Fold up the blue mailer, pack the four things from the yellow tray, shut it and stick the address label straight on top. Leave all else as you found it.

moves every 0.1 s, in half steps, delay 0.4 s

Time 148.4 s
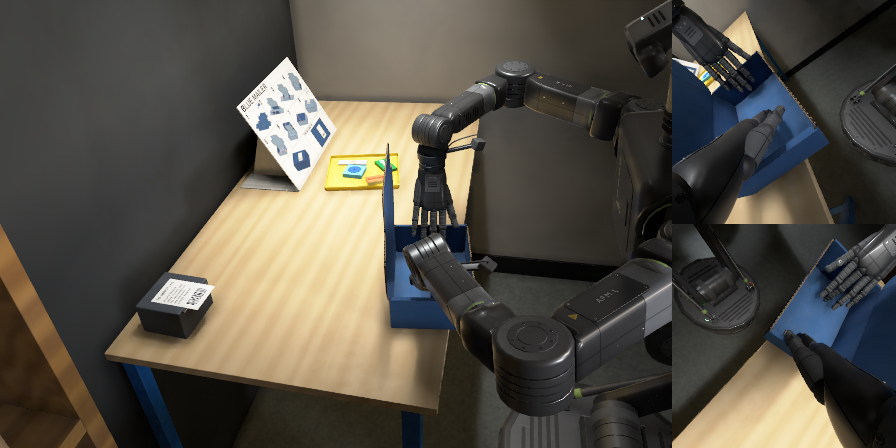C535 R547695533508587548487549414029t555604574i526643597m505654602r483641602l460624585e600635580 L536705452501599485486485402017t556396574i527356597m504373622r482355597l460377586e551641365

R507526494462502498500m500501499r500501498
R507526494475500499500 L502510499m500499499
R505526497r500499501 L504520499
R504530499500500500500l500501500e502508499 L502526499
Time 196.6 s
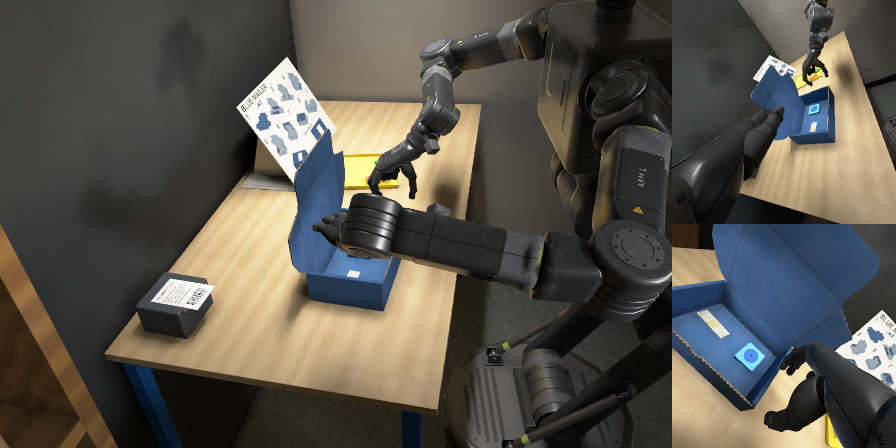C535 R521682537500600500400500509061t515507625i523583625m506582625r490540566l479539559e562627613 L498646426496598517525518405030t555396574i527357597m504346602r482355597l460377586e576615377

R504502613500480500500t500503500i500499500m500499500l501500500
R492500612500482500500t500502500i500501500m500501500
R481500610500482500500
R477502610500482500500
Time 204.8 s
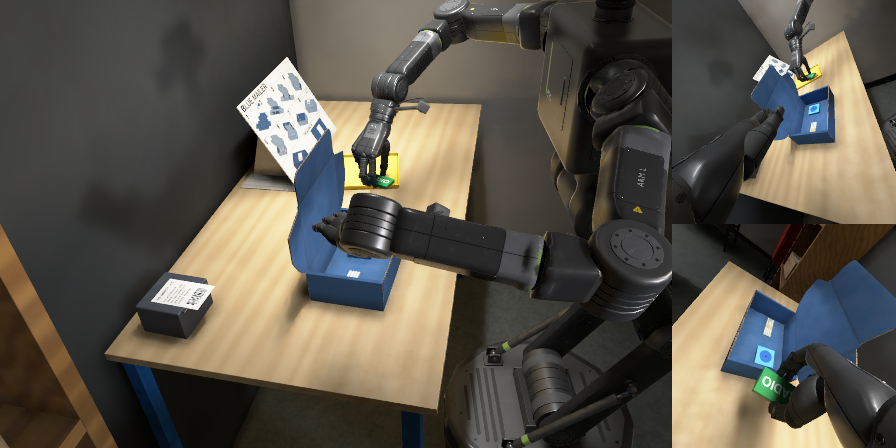C535 R510677546501600500445501417035t515518624i523569626m507569625r490542556l478542551e569608626 L498646426496598517525518405030t555396574i527357597m504346602r482355597l460377586e576615377

R490522398498478500500
R491522406498480502500
R495514440500488502500
hold
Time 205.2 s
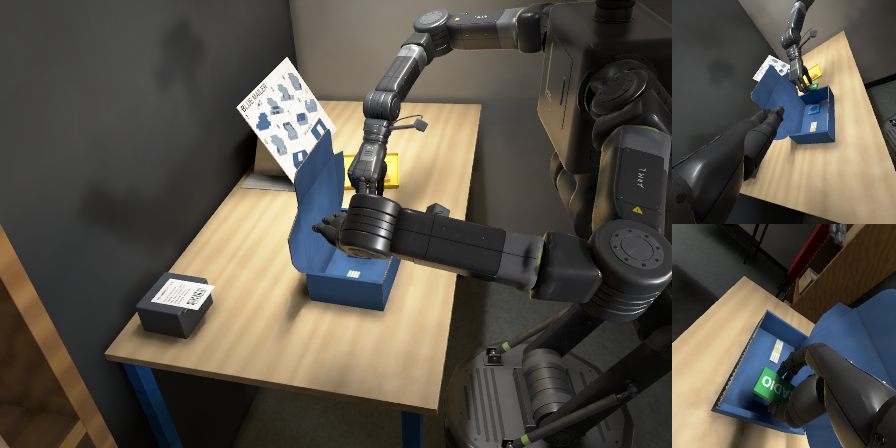C535 R508680523501600501457501410035t515518624i523569626m507569625r490542556l478542551e554611610 L498646426496598517525518405030t555396574i527357597m504346602r482355597l460377586e576615377

R502498502
hold
hold
hold
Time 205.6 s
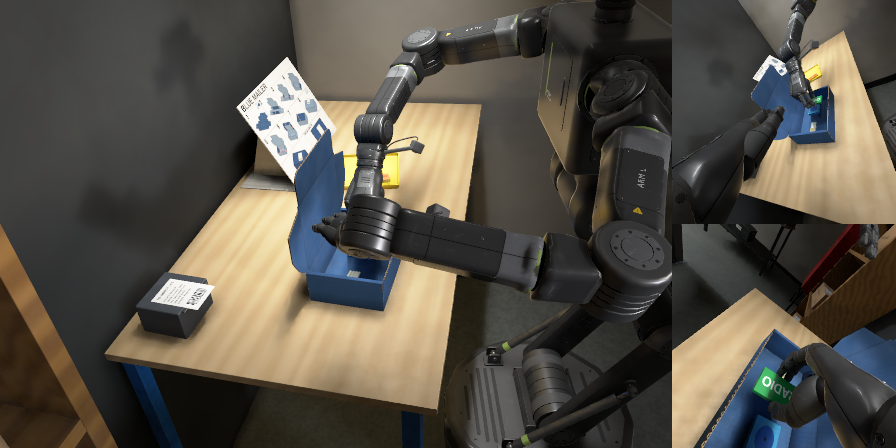C535 R506685504501600500470501405035t515518624i524569626m507569625r490542556l478542551e546616595 L498647426496598517525518405030t555396574i527357597m504346602r482355597l460377586e577615377

hold
R501498504
hold
hold
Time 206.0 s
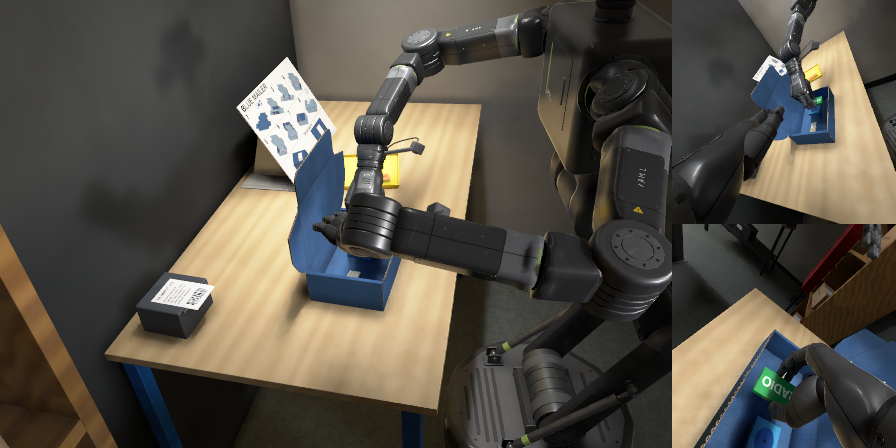C535 R506685505500600500470500405035t515518624i524569626m507569625r490542556l478542551e546616595 L498646426496598517525518405030t555396574i527357597m504346602r482355597l460377586e577615377

hold
hold
R502536502e499514490
R502572502e502534484
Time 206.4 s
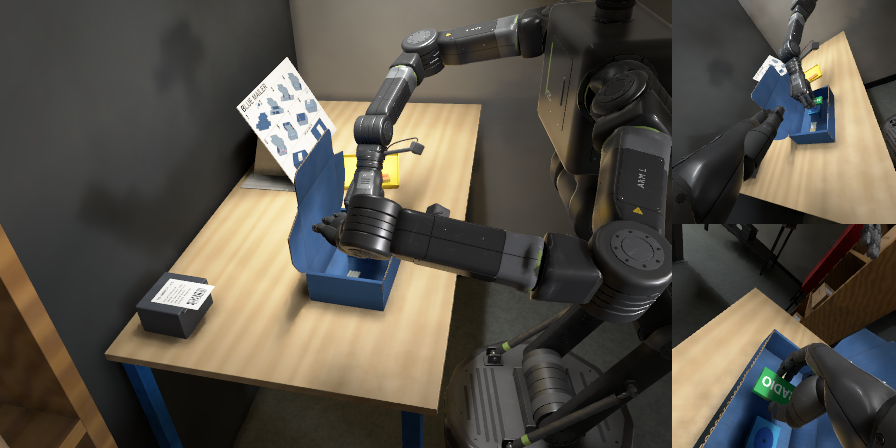C535 R505685505500600500470500405035t515518624i523569626m507569625r490542556l478542551e546616595 L498646426496598517525518405030t555396574i527357597m504346602r482355597l460377586e577615377

R504586501e505546479
R502574502
R502562502
R502550502
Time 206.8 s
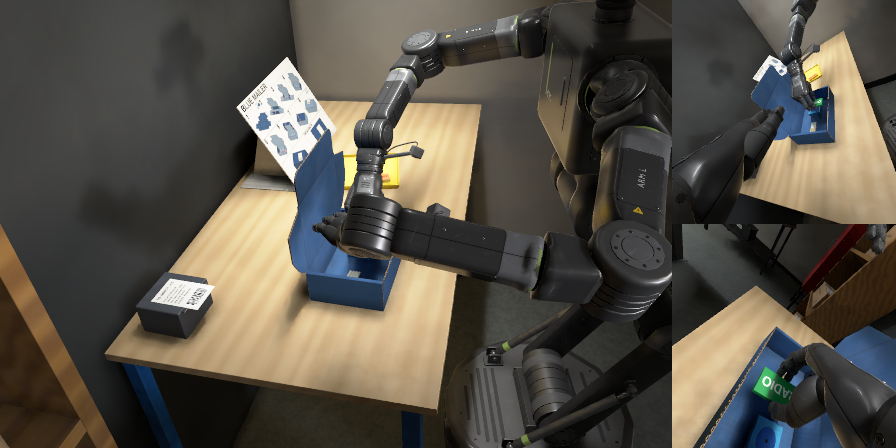C535 R506690505501600500470501405035t515518624i523569626m507569625r490542556l478542551e546617594 L498646426496598517525518405030t555396574i527357597m504346602r482355597l460377586e577615377

R502534502
R502524502
R502512502
hold
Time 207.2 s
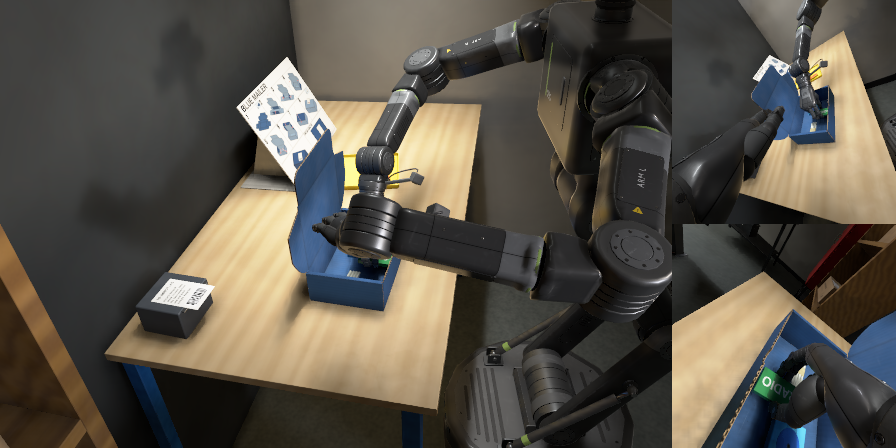C535 R506704505501600500470501405035t515518624i523569626m507569625r490542556l478542551e548626590 L498646426496598517525518405030t555396574i527357597m504346602r482355597l460377586e577615377

R502502502
hold
hold
R502498502
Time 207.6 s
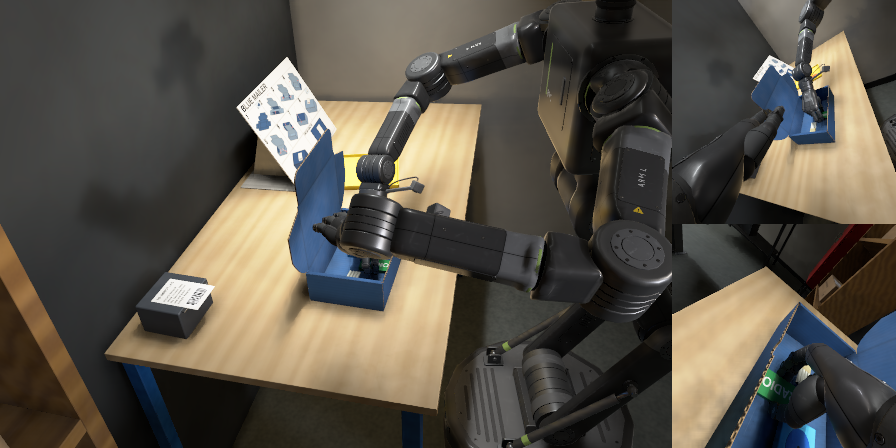C535 R506710505500600500470500405035t515518625i523568626m507569625r490542556l478542551e549630589 L498646426496598517525518405030t555396574i527357597m504346602r482355597l460377586e577615377

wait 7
Rt500510499i500496499m499496500
Rt500503500i500499500m500499500
Rt500499500i500501500m500501500
Rt500499500i500501500
Rt500499500i500502500m500502500
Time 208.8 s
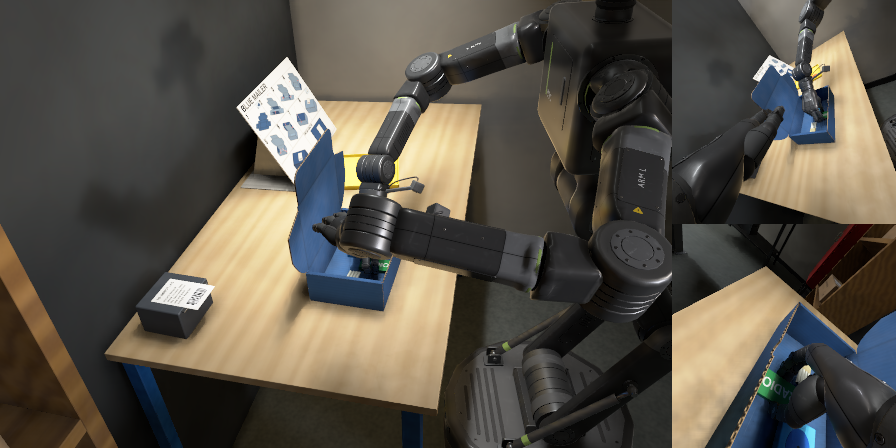C535 R506710505500600500470500405035t515518625i523568626m507569625r490542556l478542551e548630589 L498646426496598517525518405030t555396574i527357597m504346602r482355597l460377586e577615377

Rt500498500i500503500m500503500
Rt501495500i500509500m500507500r500499502l500499501
Rt501497500i500511500r500499504l500499504
Rt500500499l500499503
Rt500503500i500505500m500502500r500499506l501499505
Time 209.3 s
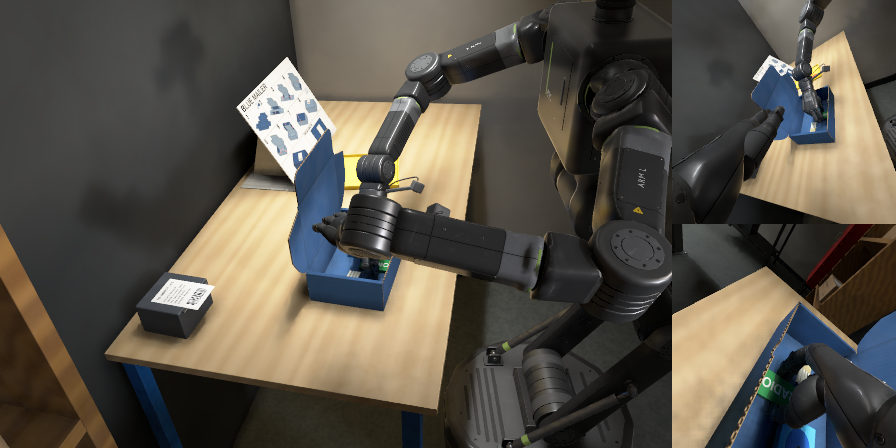C535 R506710505500600500470500405039t515516625i524570626m506570625r490542556l478542551e548630589 L498646426496598517525518405030t555396574i527357597m504346602r482355597l460377586e577615377

Rt500503500i500501500l501500503
Ri500499500r500499505l500501503
Ri500498500m500501500r500500502l500500502
Ri500497500r500500502
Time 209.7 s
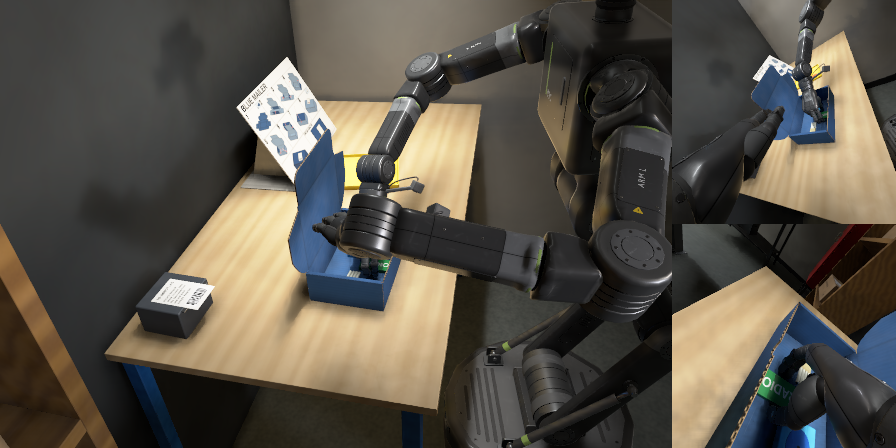C535 R506710505500600500470500405050t515513625i524580626m506577625r490541560l478540554e548630589 L498646426496598517525518405030t555396574i527357597m504346602r482355597l460377586e577615377

Ri500497499
Rt500499500i500498499m500501500l501499501
R502482502t500498500i500501500m500502500
R502458502
